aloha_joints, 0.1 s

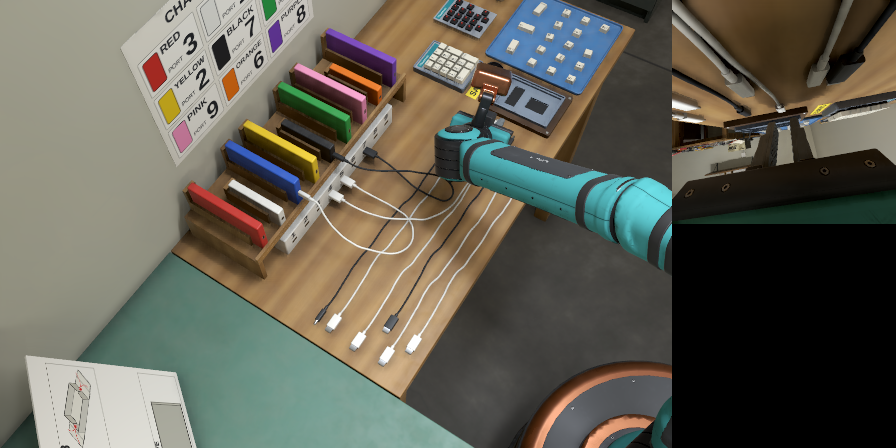R joints 21 6 117 -68 55 109, 622 -397 37, 2 -83 -56, 100 2 -1, 18. Camera 380 472 1199, 30 -39 -87, -86 -51 -6
[0.365, 0.108, 2.036, -1.192, 0.968, 1.902, 0.16]

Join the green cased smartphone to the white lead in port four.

[0.371, 0.125, 2.050, -1.211, 0.954, 1.932, 0.16]
